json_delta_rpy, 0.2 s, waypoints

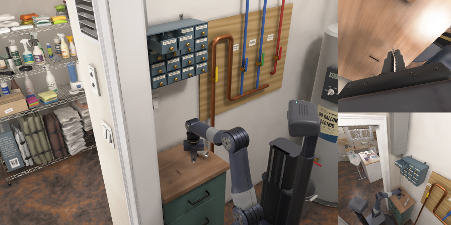R 31 -436 75, 0 1 -100, -81 59 0, 7. Camera 852 630 1126, -47 -74 -48, -83 56 -5

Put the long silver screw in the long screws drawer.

{"arm": {"position": {"x": 0.2, "y": 0.4, "z": 19.7}, "rotation": {"roll": 0.1, "pitch": 0.0, "yaw": 0.0}, "grip": 0.00}}
